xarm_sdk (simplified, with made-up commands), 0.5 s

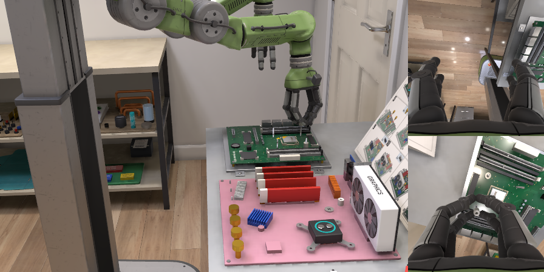R 539 82 68, 7 -16 -98, -91 -41 0, 0, tips 18 -7 146, 18 7 146, -18 13 147, -18 -10 147. L 435 356 168, 0 0 -100, 13 -99 0, 126, tips 18 74 147, 18 -74 147, -18 -74 147, -18 74 147. Base. Camera 368 -1186 588, -8 91 -41, 100 7 -4
right.set_servo_cartesian([538.6, 81.9, 67.6, -179.8, -10.0, -65.8])
right.set_gripper_position(0)
right.move_thumb(18.4, -6.5, 146.0)
right.move_index(18.4, 6.8, 146.0)
right.move_middle(-18.4, 12.6, 146.9)
right.move_ring(-18.4, -10.4, 146.8)
left.set_servo_cartesian([435.1, 356.3, 168.5, 179.9, 0.2, 7.6])
left.set_gripper_position(850)
left.move_thumb(18.4, 74.0, 146.6)
left.move_index(18.4, -74.1, 146.5)
left.move_middle(-18.4, -74.1, 146.5)
left.move_ring(-18.4, 74.1, 146.5)
base.move(0.0, 0.0, 0.0)

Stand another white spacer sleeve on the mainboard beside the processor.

right.set_servo_cartesian([538.7, 82.7, 56.2, -179.9, -10.0, -65.8])
right.move_thumb(18.4, -5.1, 145.6)
right.move_index(18.4, 3.7, 144.7)
right.move_middle(-18.4, 6.3, 144.6)
right.move_ring(-18.4, -4.2, 144.5)
left.set_servo_cartesian([435.2, 356.4, 168.4, 180.0, 0.2, 7.6])
base.move(0.0, 0.1, 0.0)
